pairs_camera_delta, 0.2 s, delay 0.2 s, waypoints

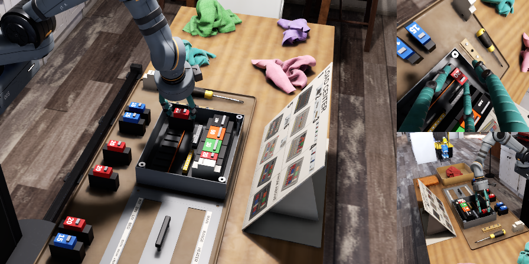R -47 -73 1482, 9 38 92, 20 -91 36, 65. Base. Camera 1837, 3 -76 -65

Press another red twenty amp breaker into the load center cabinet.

position x=+2 y=-32 z=-28 rotation rx=+0.1 ry=-0.3 rz=+0.6 grip=-3 | base forward=+0 left=+1 turn_left=+0.0
